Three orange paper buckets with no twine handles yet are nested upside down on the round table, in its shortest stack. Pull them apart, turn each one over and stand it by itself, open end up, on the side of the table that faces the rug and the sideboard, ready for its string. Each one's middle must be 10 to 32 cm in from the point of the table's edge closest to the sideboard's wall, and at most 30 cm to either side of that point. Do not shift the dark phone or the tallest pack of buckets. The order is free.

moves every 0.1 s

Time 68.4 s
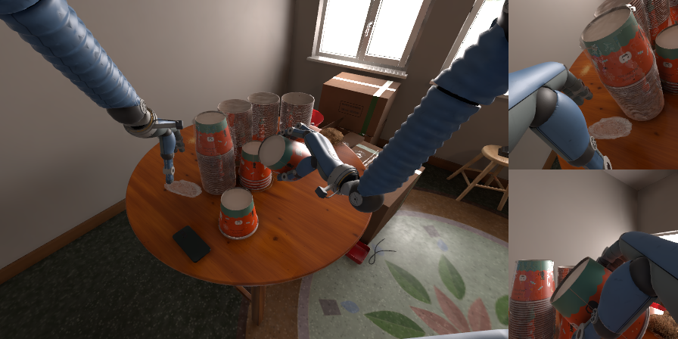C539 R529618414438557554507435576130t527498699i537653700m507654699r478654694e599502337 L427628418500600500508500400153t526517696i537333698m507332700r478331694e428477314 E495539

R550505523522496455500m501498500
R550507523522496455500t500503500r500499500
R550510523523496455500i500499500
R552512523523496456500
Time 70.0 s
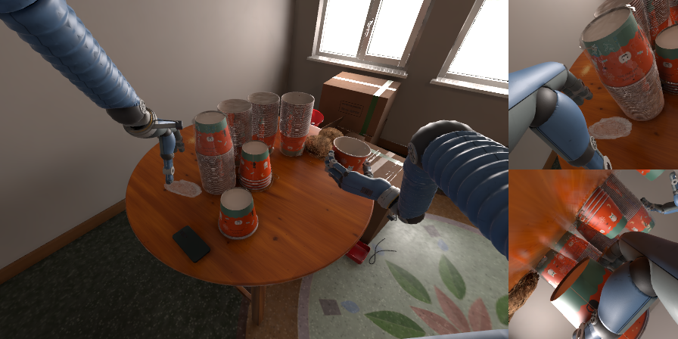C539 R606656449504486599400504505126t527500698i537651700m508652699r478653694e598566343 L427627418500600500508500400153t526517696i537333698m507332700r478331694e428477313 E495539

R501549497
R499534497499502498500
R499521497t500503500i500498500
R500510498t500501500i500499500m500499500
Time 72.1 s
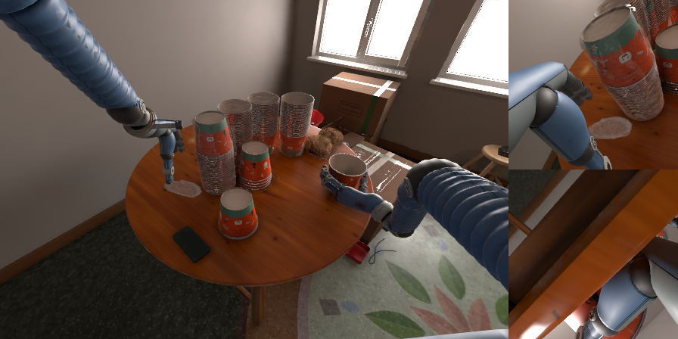C539 R607671449505485599401508507154t526483696i537667698m508668699r478669694e600582338 L427628418500600500508500400153t526517696i537333698m507332700r478331694e428477313 E495539

hold
R498496480
R497493461
R493487446497499502500
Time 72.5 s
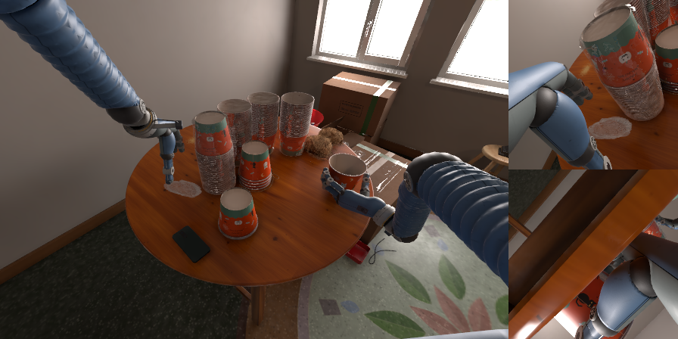C539 R607671441506486599401508507154t526483696i537667698m508668699r478669694e599579339 L427628418500600500508500400153t526517696i537333698m507332700r478331694e428477313 E495539

R489480443494499504500m499500500
R484473447489499508500
R479466451483499512500
R475460456479500517500
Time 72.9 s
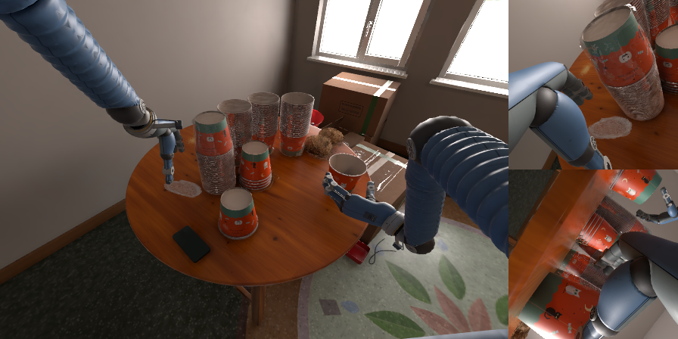C539 R602663423506503600400499506154t527483696i537667698m507668699r478669694e596560344 L427628418500600500508500400153t526517696i537333698m507332700r478331694e428477313 E495539

R467457460474500524500e497423505 Le502508506
R461457462471501531500
R456460468470503537500
R455464474470504540500
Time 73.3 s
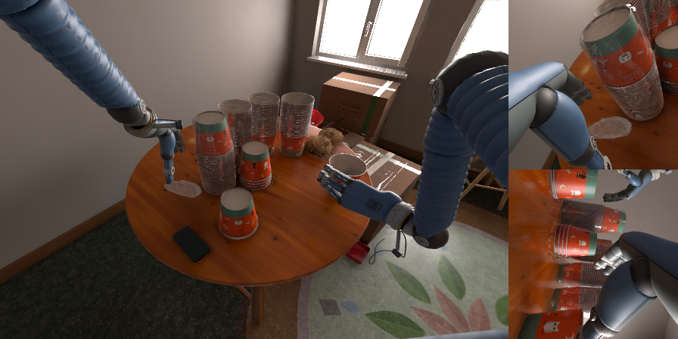C539 R589652410503539592407467517154t527483696i537667698m507668699r478669694e595532345 L427628418500600499508499400153t526517696i537333698m507332700r478331694e428477314 E495539

R454469480471505541500
R456473484472506541500
R456476486473507542500
R456479488473508542500
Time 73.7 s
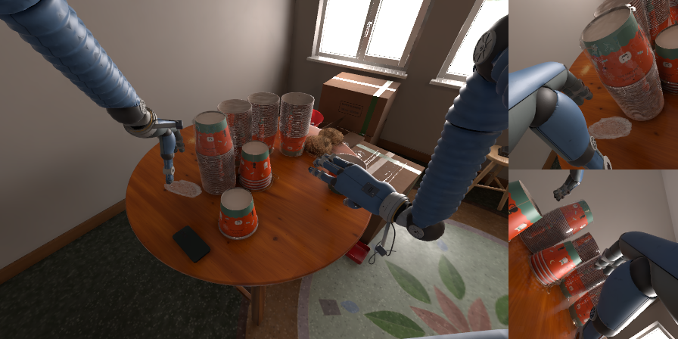C539 R573645404485565574435437542154t527483696i537667698m507668699r478669694e602516341 L427628418500600500508500400153t526517696i537333698m507332700r478331694e428477314 E495539

R456482488474508543500
R455485488475508543500
R454489485475508543500
R453493485476509543500
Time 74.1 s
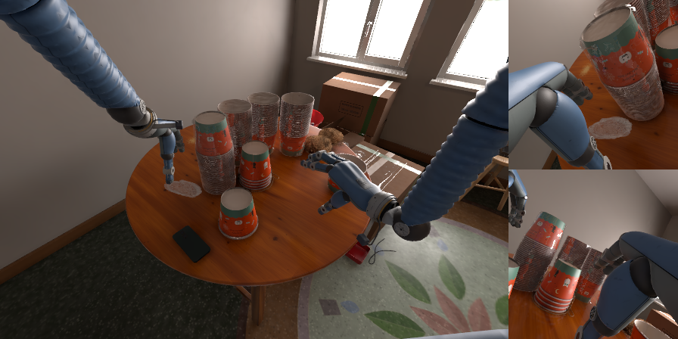C539 R555641398456571555476432569154t527483696i537667698m507668699r478669694e611513337 L427628418500600500508500400153t526517696i537333698m507332700r478331694e428477314 E495539

R451500482477509543500
R449508480478509544500
R448518477480509543500e495562514
R447527477482509543500e476571520
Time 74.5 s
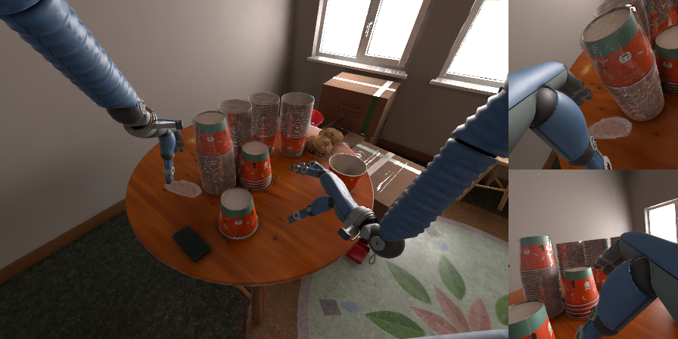C539 R536644391429554545518451586154t527483696i537667698m507668699r478669694e618527337 L427628418500600500508500400153t526517696i537333698m507332700r478331694e428477314 E495539

R447535476484508540500e458578522 Le500507505
R448540477486508538500e460585515
R452539478488507534500e469583506
R458535480490506529500e478577498
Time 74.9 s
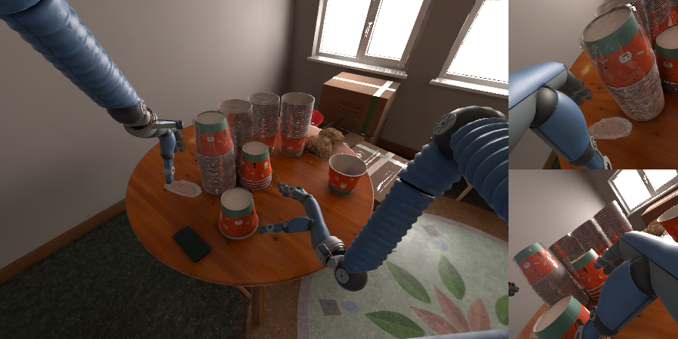C539 R518656384415525546542481589154t527483696i537667698m507668699r478669694e606555343 L427628418500600500508500400153t526517696i537333698m507332700r478331694e429477314 E495539

R469527484493504521500e485558495
R483515490496502512500e491533496
hold
hold
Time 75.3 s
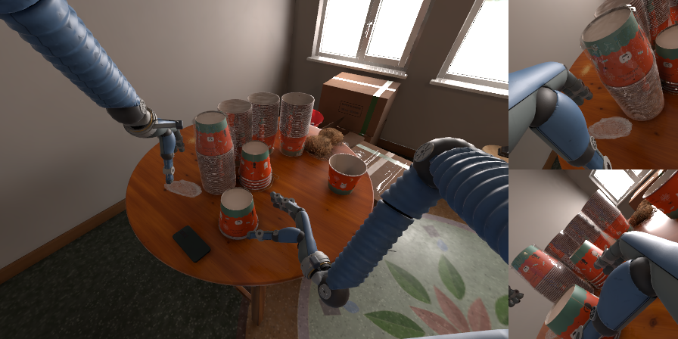C539 R512661381413514548547492588154t527483696i537667698m507668699r478669694e602571341 L427628418500600500508500400153t526517696i537333698m507332700r478331694e429477314 E495539

hold
hold
R499499499
R499500500
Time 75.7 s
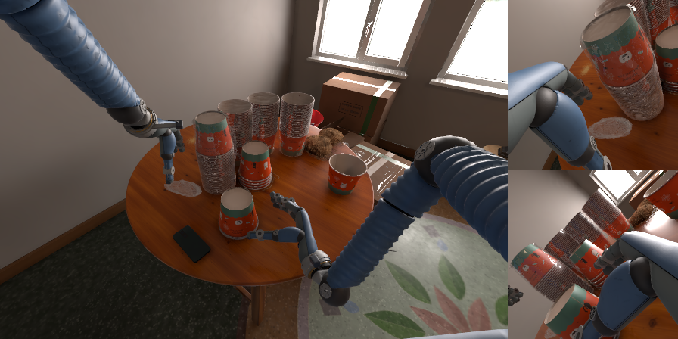C539 R512661381413515548547492588154t527483696i537667698m507668699r478669694e602570341 L427628418500600500508500400153t526517696i537333698m507332700r478331694e429477314 E495539

hold
hold
hold
R483500507
R466504515
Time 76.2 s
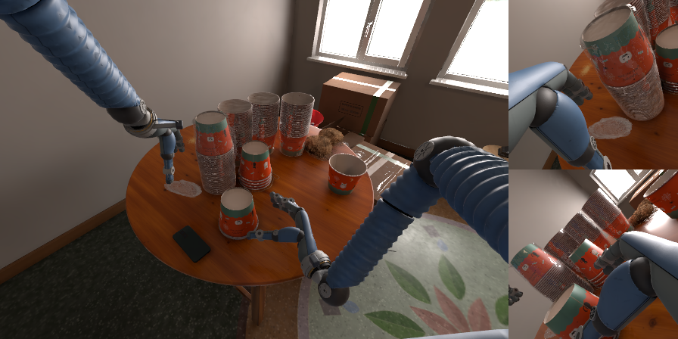C539 R511661382413515548547491588154t527483696i537667698m507668699r478669694e601570342 L427628418500600500508500400153t526517696i537333698m507332700r478331694e428477314 E495539

R448509523
R444515525t500503501i500497501m500496500r500496500
R450518522i500498501m500498501
R461518518i500498501m500497500
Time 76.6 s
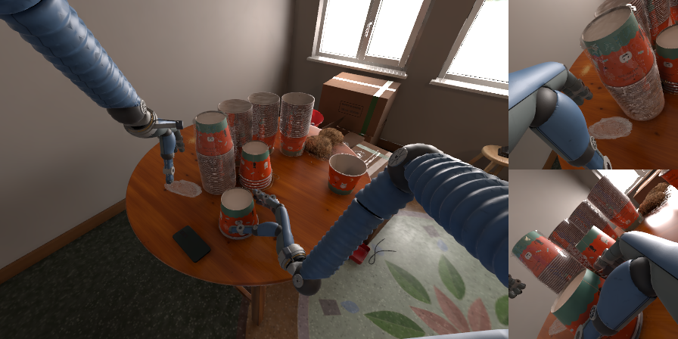C539 R494666391413513547546491588154t527485697i537665699m507666699r478665694e589576342 L427628418500600500508500400153t526517696i537333698m507332700r478331694e429477314 E495539

R477513510t500502500r500495500
Rt500505501i500498500m500497500r500495500
Rt500506500i500494500m500495500
R501499499t499507500i500494500m500495500r500495500
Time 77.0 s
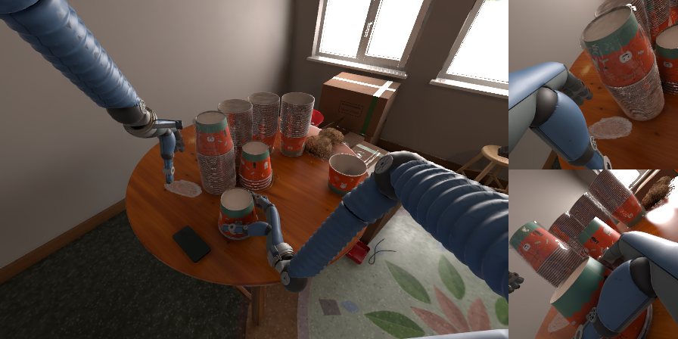C539 R488670394413514547547491588146t527490698i537661700m507662700r478660694e584580342 L427628418500600500508500400153t526517696i537333698m507332700r478331694e429477314 E495539

R501499499499500499500i500495500m500495500
R500499499t499506500i500495500m500495500r500495500
Rt500506500i500495500m500495500r499500500
Rt500501500i500499500m500495500r500501500
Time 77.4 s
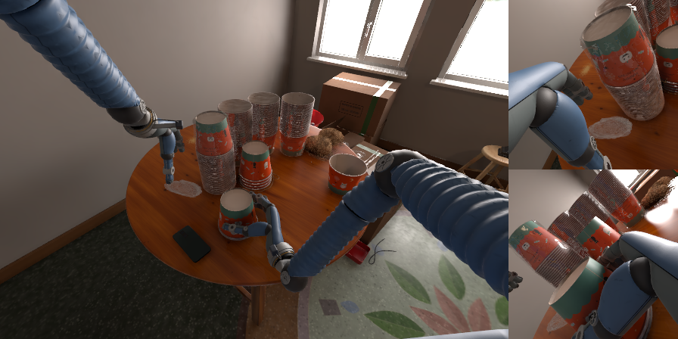C539 R488670394413515547547492588135t526495698i537655700m507657699r478657694e584579342 L427628418500600500508500400153t526517696i537333698m507332700r478331694e429477314 E495539

Rt500504501i500499500m500499500r500499500
Rt500508502i500497501r500499500
hold
Rm500498500r500499500
R501498499i500496500
R501493499
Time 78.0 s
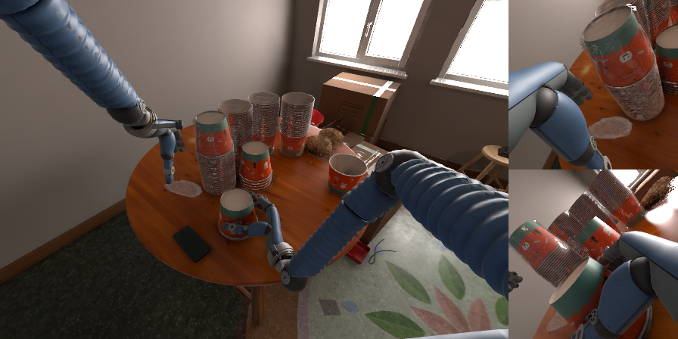C539 R488670394413515547547491588132t527497698i537654700m507656699r478657693e584579342 L427628418500600500508500400153t526517696i537333698m507332700r478331694e429477314 E495539

R500486499
R500477500
R500472500
R500477499
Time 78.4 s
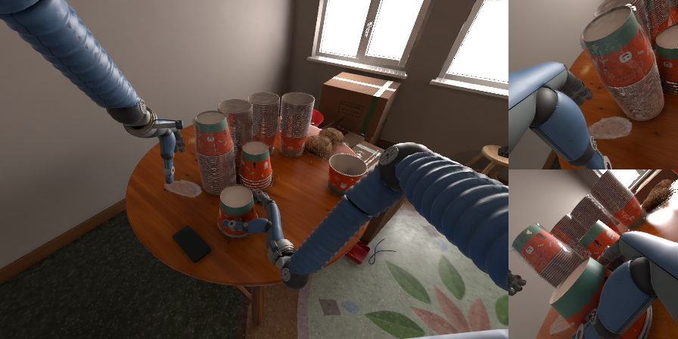C539 R488664394414516548547492588132t527497698i537654699m507656699r478657693e585574343 L427628418500600500508500400153t526517696i537333698m507332700r478331694e429477314 E495539

hold
hold
hold
hold
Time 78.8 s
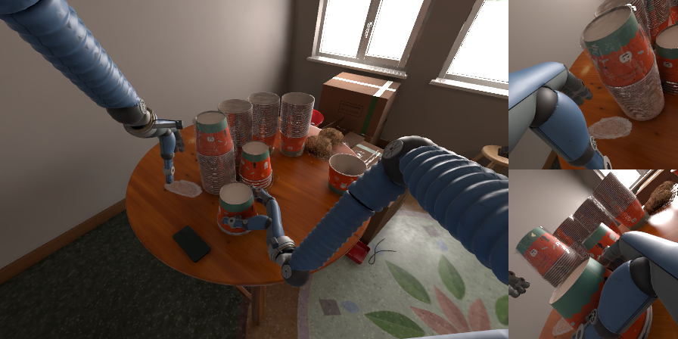C539 R488661394413516547547492588132t527497698i537654699m507656699r478657693e586572344 L427628418500600500508500400153t526517696i537333698m507332700r478331694e429477314 E495539

hold
hold
R500498499
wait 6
Rt499506500r500498500
hold
hold
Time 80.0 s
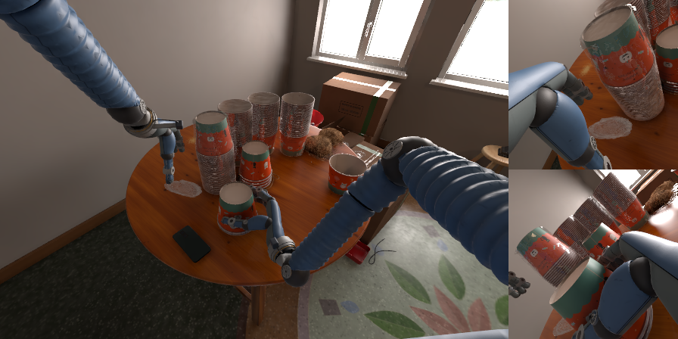C539 R488661394413515547547492588132t526497698i537654699m507656699r478657693e586572344 L427628418500600500508500400153t526517696i537333698m507332700r478331694e429477314 E495539

hold
hold
hold
hold
R501498499
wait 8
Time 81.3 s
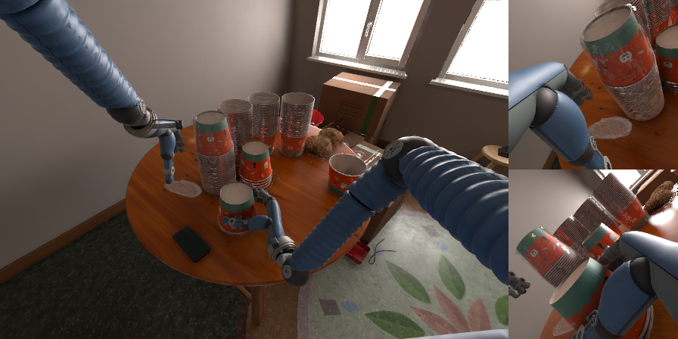C539 R488661394413515547547492588132t526497698i537654699m507656699r478656693e586572344 L427628418500600500508500400153t526517696i537333698m507332700r478331694e429477314 E495539

hold
hold
hold
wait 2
R500477499t501505501i500497501r500498501
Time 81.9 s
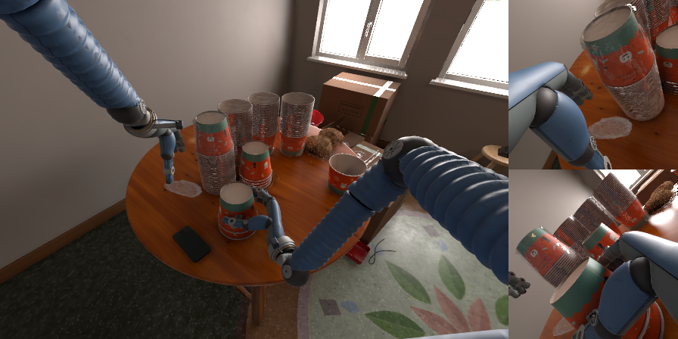C539 R488661394413515547547492588130t526498698i537653699m507655699r478656693e586572344 L427628418500600500508500400153t526517696i537333698m507332700r478331694e429477314 E495539

R500454499t501507501i500495501m500497500
R500431499
R502423499
R512421501503499497500
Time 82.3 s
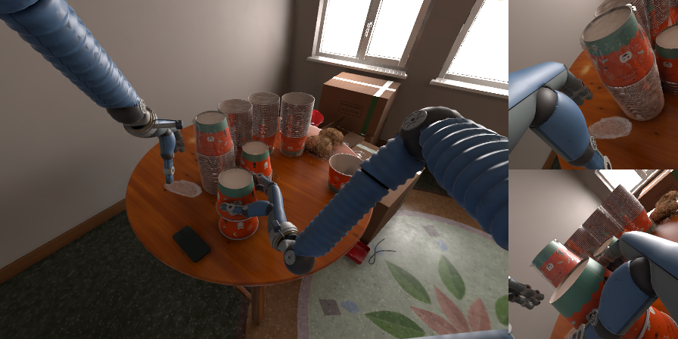C539 R488643393414516548547492588129t526499698i537652700m507654699r478655694e591556346 L427628418500600500508500400153t526517696i537333698m507332700r478331694e429477313 E495539

R525425504506498493500
R543437508510498485500
R556451510513497477500
R560469511517496467500
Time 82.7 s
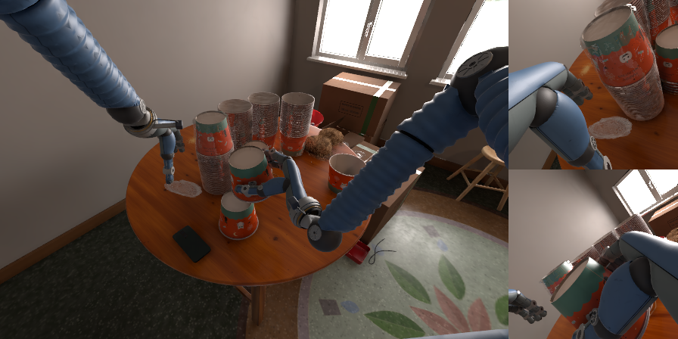C539 R503620396418529548541473587128t526499698i537652700m507654699r478655694e601530344 L427628418500600500508500400153t526517696i537333698m507332700r478331694e428477314 E495539

R557483510520494460500
R548493509522493455500r500501500
R540498507523493454500e468453493
R534501506523493454500
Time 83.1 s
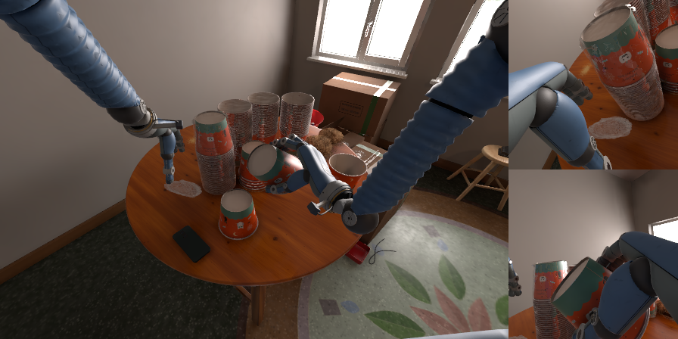C539 R521619399436556553509437577127t526500698i537652700m507654699r478655694e600509339 L427628418500600500508500400153t526517696i537333698m507332700r478331694e428477314 E495539

R531504505524493454500
R530505504524493454500
R530507504525493454500
R530509503526492455500
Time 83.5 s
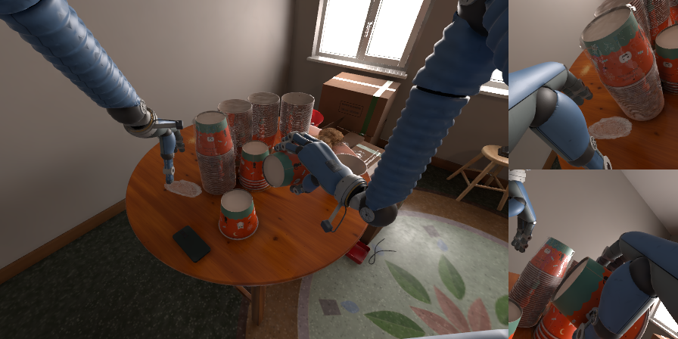C539 R533622402464566566463425555126t526501698i537651700m507653699r478656694e583499338 L427628418500600500508500400153t526517696i537333698m507332700r478331694e429477314 E495539

R532512503527492455500
R535516503528492456500
R539519503529492457500
R544523503531491459500
